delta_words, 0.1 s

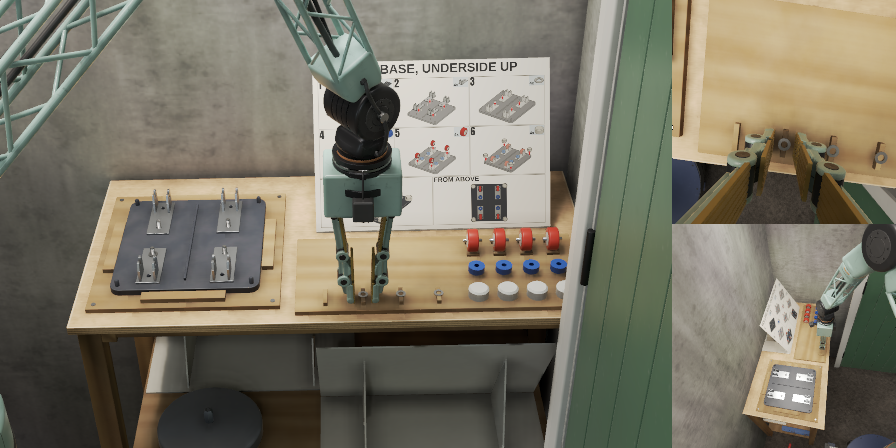R 19 1109 1381, 0 100 0, 100 0 1, 26. Base. Camera 1145, -1 58 81, 100 2 0

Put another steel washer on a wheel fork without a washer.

R tipaway 0 close 14 B500500500
